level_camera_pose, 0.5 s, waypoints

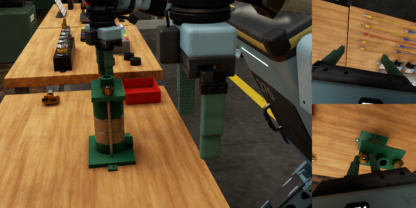R -138 302 1012, 1 100 0, 58 -1 -81, 28. L 46 190 419, 0 100 0, 13 0 -99, 110. Base. Camera 516, 0 37 93, 100 1 0
R465576503501600500558499419028 L511547355500600500513500401110 B500500500

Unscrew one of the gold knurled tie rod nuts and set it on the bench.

R466574503501600500559499419018 L512547355500600500513500401110
